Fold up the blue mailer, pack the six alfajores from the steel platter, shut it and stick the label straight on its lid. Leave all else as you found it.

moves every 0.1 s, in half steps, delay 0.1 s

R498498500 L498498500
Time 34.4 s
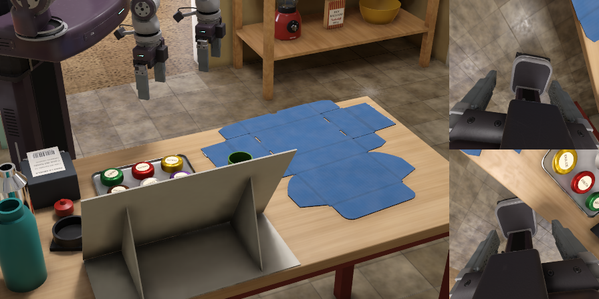C533 R454702642500600500469500405094e433578644 L488711700499600500470500405094e466588711

B501502498
B503507493
B507514485
B511522478
B515529471
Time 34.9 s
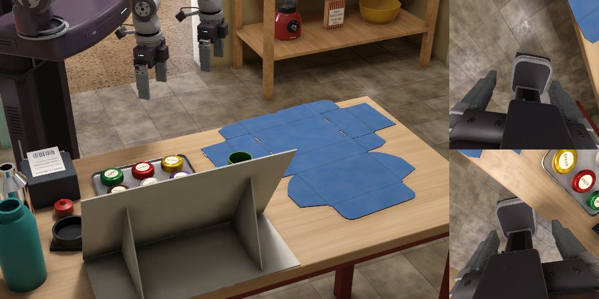C533 R455702643500600500465500406094e436578647 L492711700499600501466501406094e471588712

B518535464
B521541458
B524546453
B527551447
B529554443
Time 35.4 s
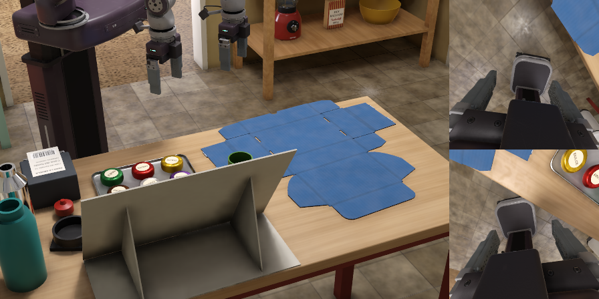C533 R464702650500600500450500413094e446578656 L510711700499600501451500413094e491588715

B531558440
B533561437
B534562435
B534562434
B534562435
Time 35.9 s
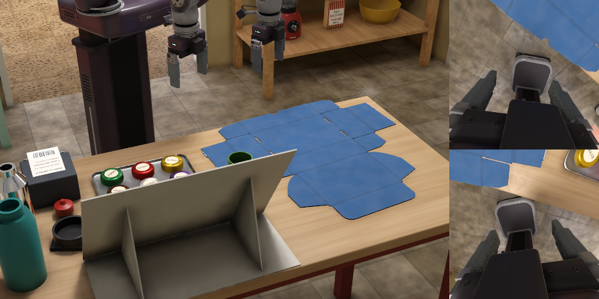C533 R480702657500600500431500428094e462578667 L536712695499600501432500427094e520588713

B534563434
B532560437
B531559439
B530556442
B528551447
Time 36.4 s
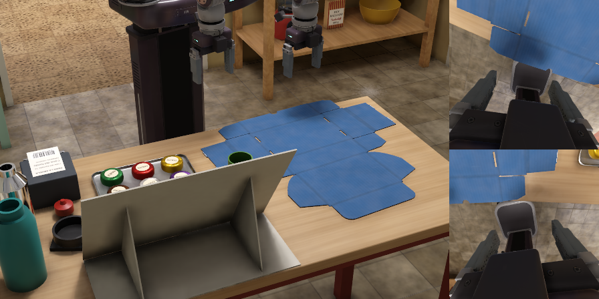C533 R495702660500600500416500446094e481578674 L559711683500600501416500445094e548588705

B524546453
B522542457
B519536462
B515529469
B511523477
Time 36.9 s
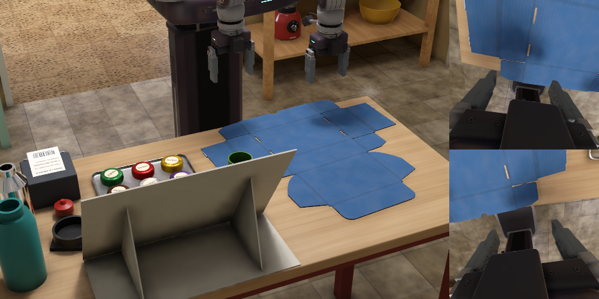C533 R506702659500600500409500459094e494578676 L572712673500600501409500458094e565588696

B507516484
B504508491
hold
hold
hold
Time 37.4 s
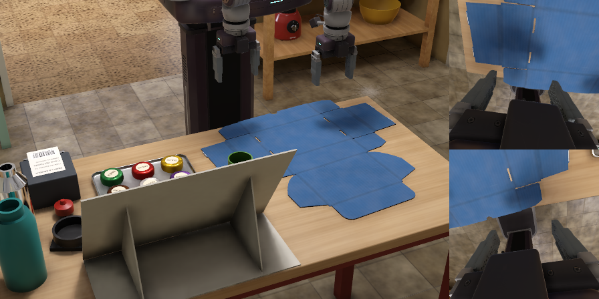C533 R508702659500600500407500462094e496578676 L574711671500600501408500461094e568588694

hold
hold
R516510466498498498494 L518504482496498500494
R528522430496496496489 L534510464494496500489
R534528414494494494500 L540514456492496498500
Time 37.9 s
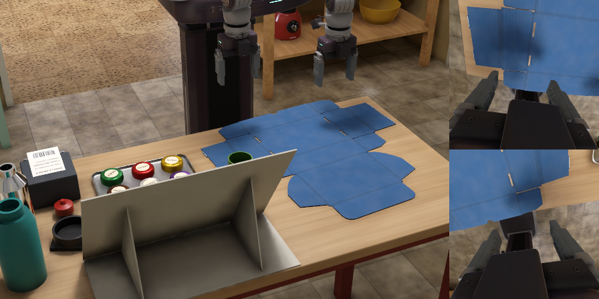C533 R511705652501600499408501461083e498582672 L578713667500600499408499460083e571590693

R536528412494494494494 L542512454492496498494
R534526414492496494500 L540510456492496498500
R532526416492496494494 L540510458490496498494
R534526414492494494500 L540510458490496498500
R534526414494494494495 L540512458492496498495
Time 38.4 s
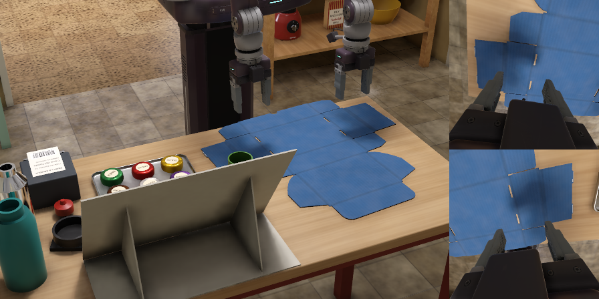C533 R520712628506600494410503456071e500594660 L589716654501600492410497457071e577597690

R536526412492496494500 L540512456492496498500
R536526414492496494494 L540512456492496498494
R534526414492496494500 L542510456490496498500
R532522420492496494500 L538510462492496498500
R520512452 L522504478494496498500
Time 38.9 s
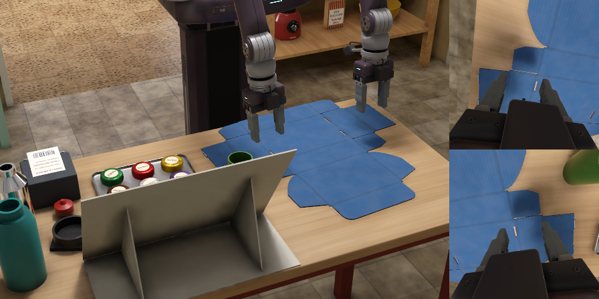C533 R529720605511599490412505452060e502609651 L600720642502599485412495454060e583605687

R506502484 L506500492
L498496502498500500500
hold
hold
R500500500500498500500
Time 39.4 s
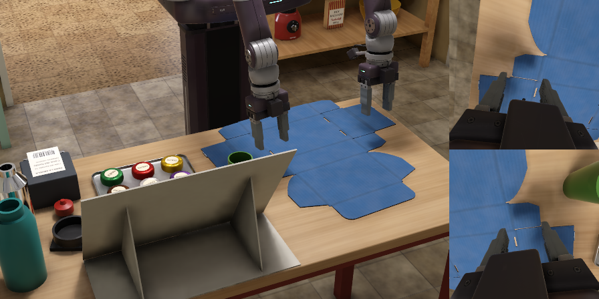C533 R529720603512599489412505452060e502611650 L601720641503599484412494453060e583605687

hold
hold
hold
hold
R494524500500502500500 L496526502
R488552498 L496554502500502500500
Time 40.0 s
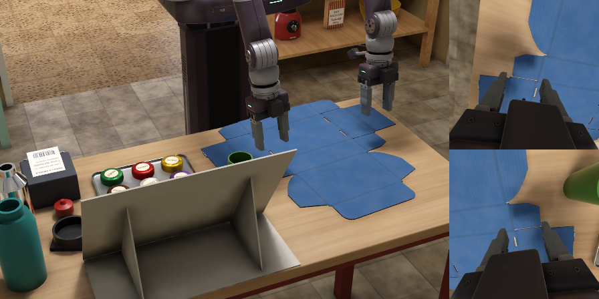C533 R529722602512599489413505452060e502613649 L600723642502599484412494453060e583607686

R484564496500502500500 L496566502
R484562496 L496564502500502500500
R490548500498502500500 L496550504
R494534502 L496536504
R498528504 L498528502
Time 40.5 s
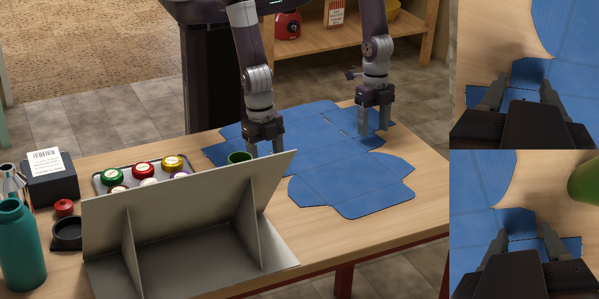C533 R526737602511599489412505453060e502625646 L600738642502599484411495454060e584620683

R498522502 L498524502
R498514502 L500512502
hold
hold
R504506504 L494502496500502500500
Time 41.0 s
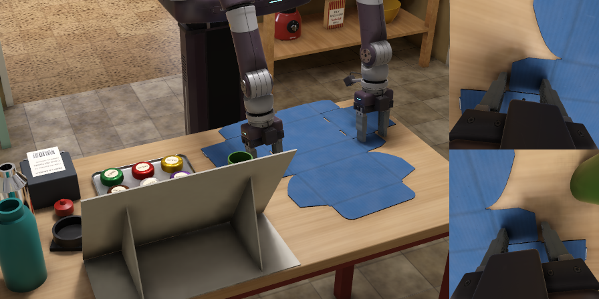C533 R526739602511599488412504453060e502627646 L600741642502599484411495454060e584623682

R510502508 L488502494
R514502510 L484502492
R514502510 L486500492
L486500492
R506500504 L488498494
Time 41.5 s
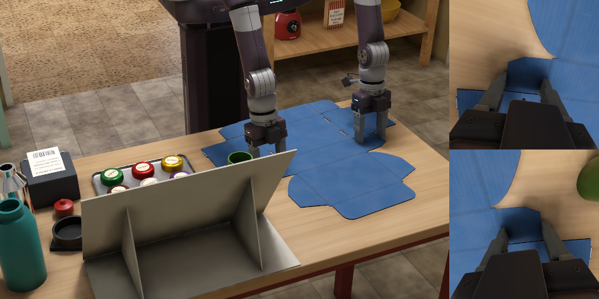C533 R528739603511599488412504453061e504627647 L598741641503599485411496455063e583623682

R506490504 L488488494
R508478506 L488476494
R510470508 L488470494
R512470510 L486468494
R514472510 L484472492
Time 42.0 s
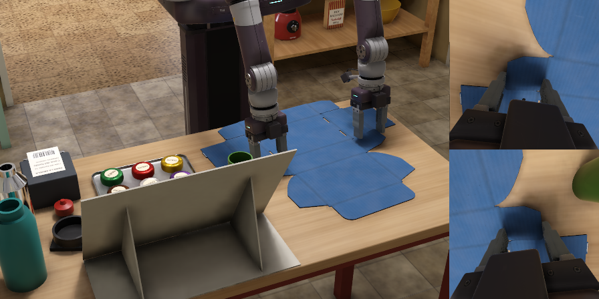C533 R529734603510599487412503453062e504622648 L597735640504599485411496455062e582618682

R512478510502500496500 L486476494
R496488500504500492500 L504488502496500506500
R478502490506500490500 L522502512494500510500
R476518488504500492500 L524518512
R486532496504500494500 L512530508496500506500
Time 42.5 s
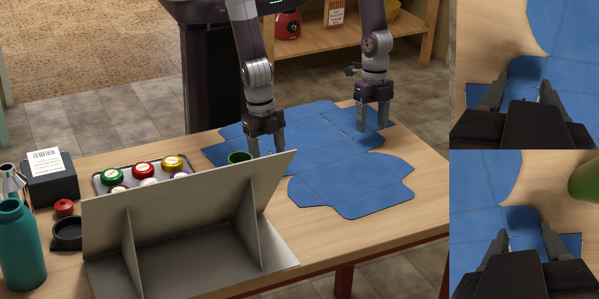C533 R526733602515598490412508453060e501621646 L600734642499598482411492455060e585617684

R496532502 L500532504
R504522504 L492524500
R514510510500500498500 L484510494498500502500
R518500512500500496500 L480498492498500504500
R514486510 L482486494
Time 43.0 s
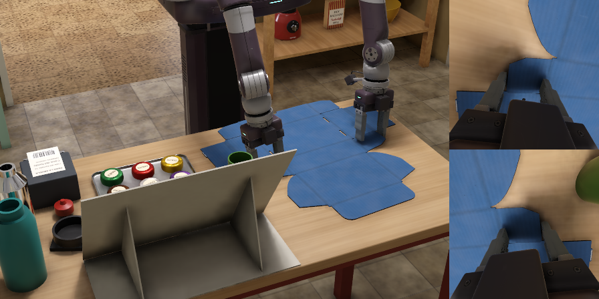C533 R528738603517598491412511453062e501626646 L598740641497598481411488455062e585622684

R512478510 L486478494
R516470512 L482472494
R518470514 L478468490
R524470516 L474468488
R528472518 L470472486
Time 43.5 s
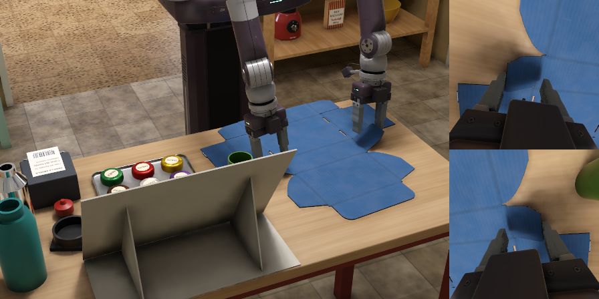C533 R531730604517598490412510453061e503619648 L595732639498598481411489455061e582615684

R530476518502498500500 L468476484500502500500
R528476514500498504500 L472474486502500496500
R516482510 L482482492
R504490506500500500500
R500496504
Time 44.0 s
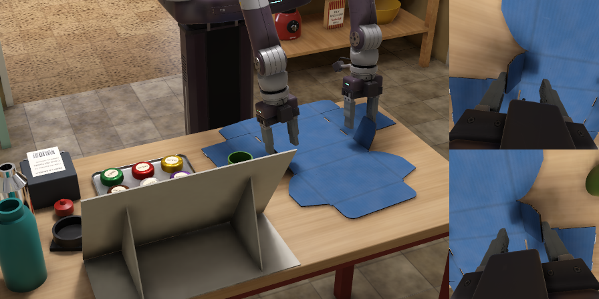C533 R536726607515598490412508453060e506615651 L589727636500598482411491455060e578611683

R500498502500500500496 L500496502500500500496
hold
R500498502500500500496 L498498502500500500496
R498498502500500500496
L498498502500502500497
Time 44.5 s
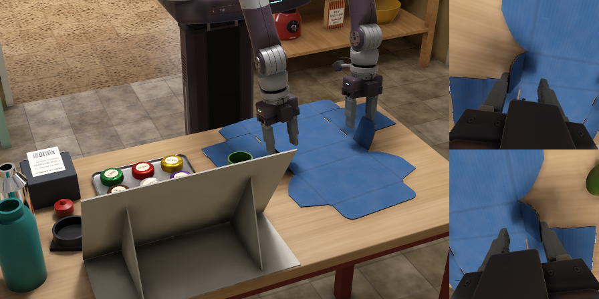C533 R536726607515598490412508453052e506615651 L589727636499598482411491455053e578611683

hold
R500500502498500500496 L500500500500500498496
R502508502494502508500 L498508500504498492500
R502514504492502514496 L496514500508496486496
R502510502494502510500 L498510502506498488500
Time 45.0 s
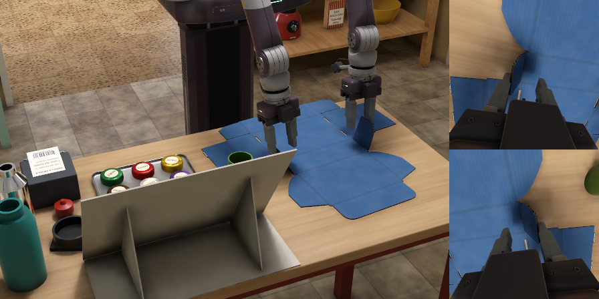C533 R536728607509599487411502454045e509617652 L589729636505599485411498454042e575613681

R500502502498500504495
R500498502
R500498502500500500496 L498498502500500500496
hold
R500498502498500500496 L500500500500500500496
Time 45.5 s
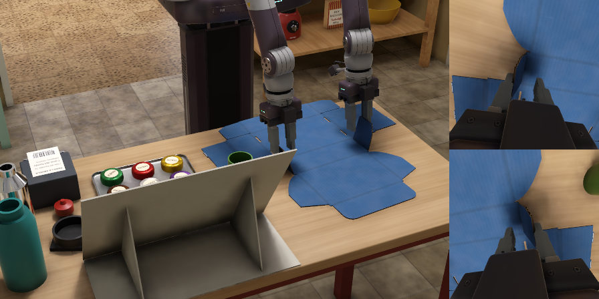C533 R537728607507599486411500454036e509617652 L589729636507599486411500454038e574613681

hold
R500498502500500500496 L500498500500500500496
hold
R500500500500500500496 L498500502500500500496
L498500502
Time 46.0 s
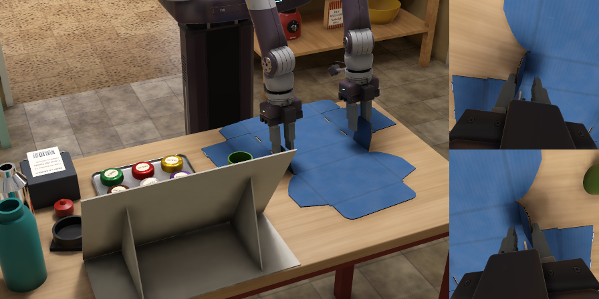C533 R537728607507599486411500454024e509617652 L589729636507599487411500454027e574613681

R500500502500500500496 L498500502500500500496
hold
R498500502500500500496 L500500502500500500496
hold
R500500502500500500496 L498500502498500500496
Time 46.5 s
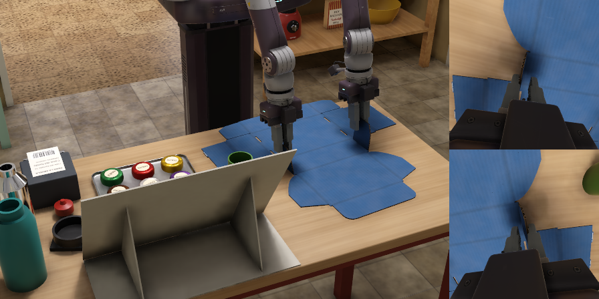C533 R537728607507599486411500454017e509617652 L589729636507599487411500454019e574613681

hold
R500502502500500500496 L498502502500500500496
hold
R500502502500500498497 L500502502500500500497
hold
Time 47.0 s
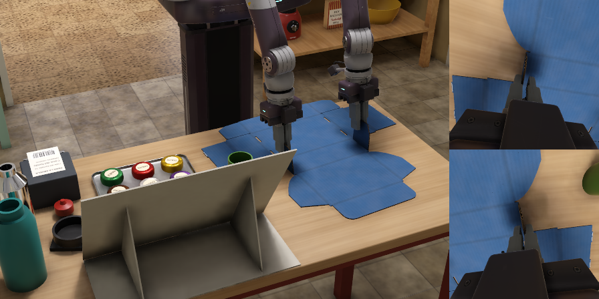C533 R537728607507599486411500454004e510617652 L589729636507599486411500454007e574613681

L500502502500500500497
hold
R496502500500500502497
hold
L498502502
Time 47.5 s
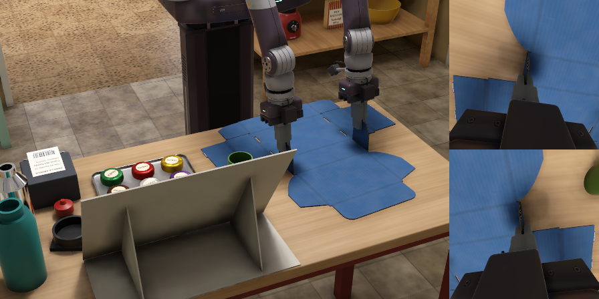C533 R537728607508599486411500454002e509617652 L589729636507599486411500454003e574613681

R496502500498500500505
hold
R496502500498500502500
hold
hold
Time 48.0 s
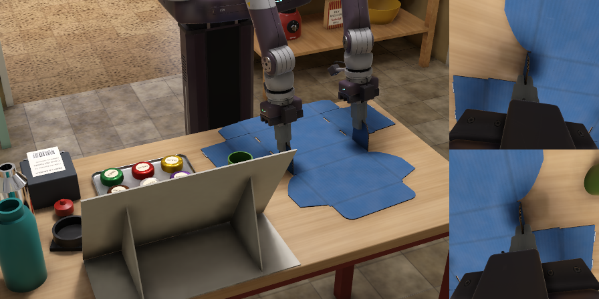C533 R537728607508599486411501454002e509617652 L589729636507599486411500454003e574613681

R480502510498510502490 L492502494500510500500
R468502520500518502518 L488502488500518500518
R476502516500512500500 L490502492500514500500
R490502506
R498500502500502502500
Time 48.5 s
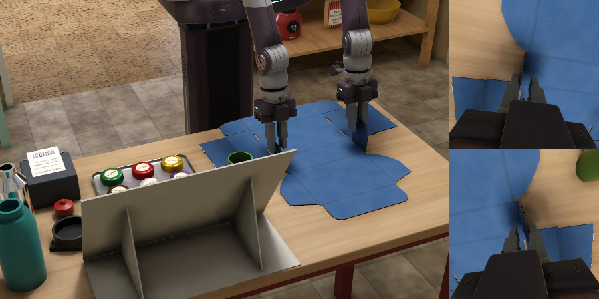C533 R533728609507599485408501461020e508615653 L588729634506599486408500462021e574614680

R502500504502502500514 L498500500500500502513
R518492510508500494500 L482494494502502510500
R534486516516498488500 L464488486504502520500
R544494520518496486500 L452494482502502524500
R546508522518498486493 L450506482500504524494
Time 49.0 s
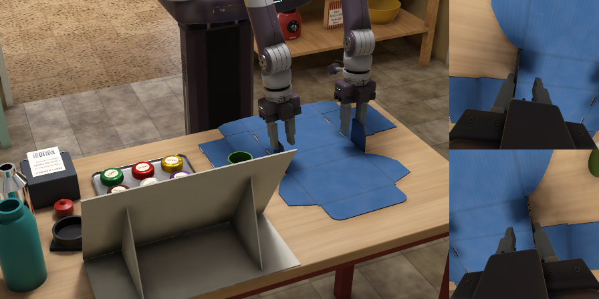C533 R539727612513599495408510461035e509616652 L581728632494599488408490462034e574615679

R540522518514498488500 L458522484502502518500
R532534514512498492496 L466534486504500514500
R522542512510500496500 L476540492502500512500
R514542508508500496500 L484540496500500508500
R506530504 L492530500500500504500
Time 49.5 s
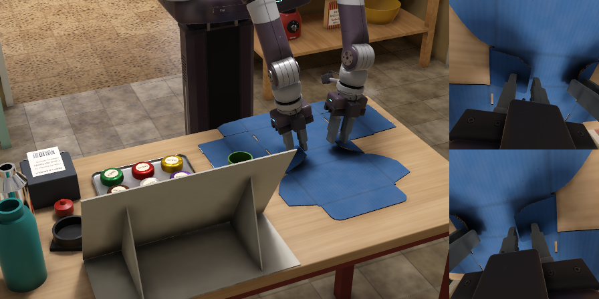C533 R547736616519598506410520462026e511628651 L573737628482598491409480463028e573626676

R500514502 L498516500
hold
R498502502 L500500502500500500500
R496466500498500502500 L504466502502500498500
R494424498496500506500 L506422504502500494500
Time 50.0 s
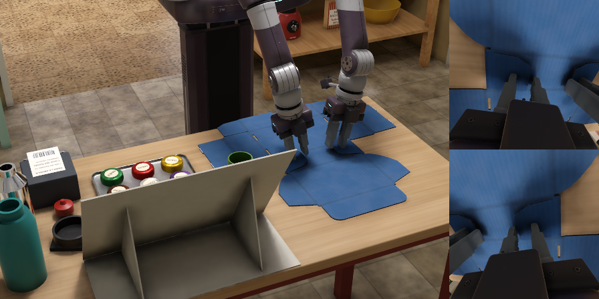C533 R547735615519598506410520462026e511626651 L573736628482598492409480463028e573626677

R494396500496500508500 L506394506502500492500
R492400502496500508500 L502398508504500490500
R494436502498500506500 L502438504
L500478502
hold
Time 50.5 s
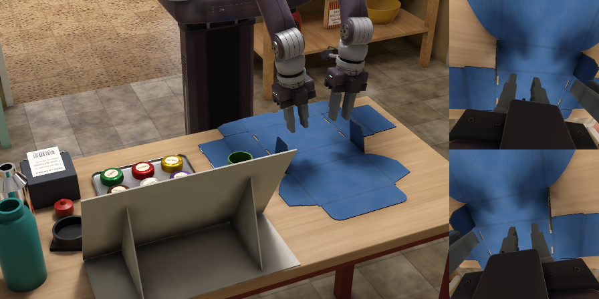C533 R546716615514599503409514462026e511611655 L574718629487599493408486463028e571610680

hold
hold
hold
R498496504
R498494504 L500496504
